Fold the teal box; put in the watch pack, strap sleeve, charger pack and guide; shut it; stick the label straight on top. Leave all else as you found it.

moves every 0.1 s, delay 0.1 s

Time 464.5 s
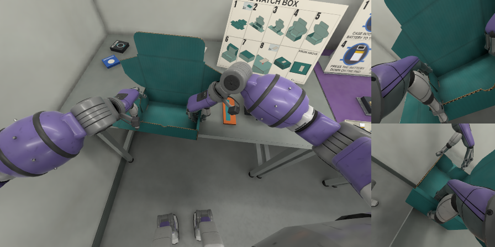C560 R517624330511599499402511514003t516539623i521557624m504557624r488557620e591579282 L462615334508598517492518402096t515517620i521394624m505394625r487394621e395572256 E494560

R500504500503500502500t501513495i500494498 Lm499502501
R500505500506500503500t501512496i499495498m500498499
R501505500507500503500t500511496 Lt500499501
R501505500507499503500t500510497i500496499m500499500
R501506501507499503500i500496499
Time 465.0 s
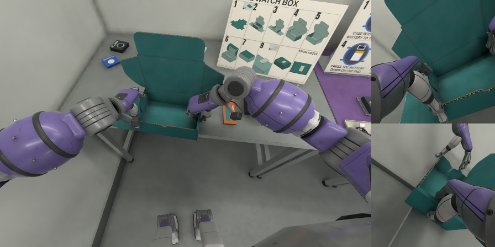C560 R517624329506600508401505515005t516538624i520557624m504558624r488558621e594580277 L462615334508598517492518402096t515517620i521394624m504394626r487394621e395572256 E494560

R501506501508499503500t501509497
R500505500507499503500i500496499
R500504500507499503500t500508497
R500504501507499503500
R500504500507500504500 Lm501501500
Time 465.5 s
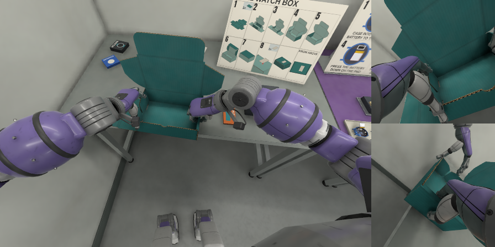C560 R517625329501598521401498514005t516538623i521558625m504558625r488558621e598580272 L462615334508598517492518402096t515517620i521394624m504394626r487394621e395572256 E494560

R500504500508500504500t500508498
R501504501507499503500i499497499 Lt500499500
R500503501504499502500
hold
Lm500501500
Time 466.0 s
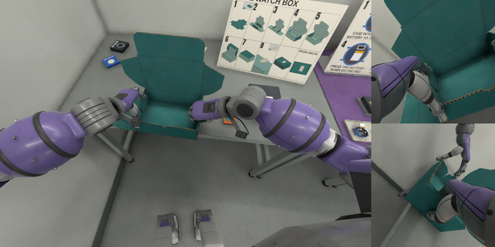C560 R517625329495595531401491512005t516538624i521558625m504558625r488558622e600580268 L462615334508598517492518402096t515517620i521394624m504394625r487394621e395572256 E494560

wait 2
R500504502
R500505502 Lm499500500
R500506501
R500507501
R500507501
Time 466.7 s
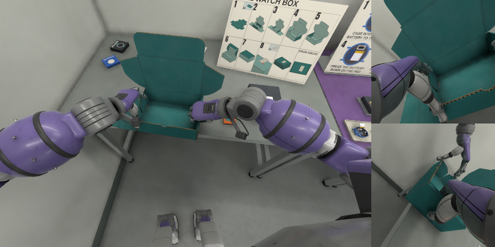C560 R517626330495595531401491512005t515538624i520558625m504558625r488558622e600580268 L462615334508598517492518402096t514517620i521394624m504394625r487394621e395572256 E494560

R500507501t502508498m500498499
R500508501501500500500
R500508501
R500507501
R500507501 Lm501501500
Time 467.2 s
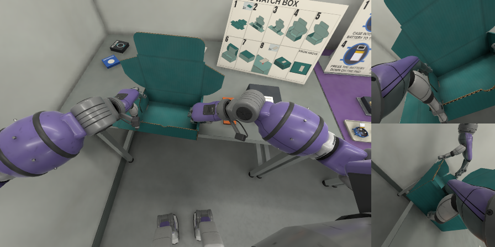C560 R517628330495594532401491512005t515538624i520558625m504558625r488558622e600581267 L462615334508598517492518402096t514517620i521394624m503394625r487394621e395572256 E494560

R500508501
R500508501
R500507501
R500507501
Lm500500501
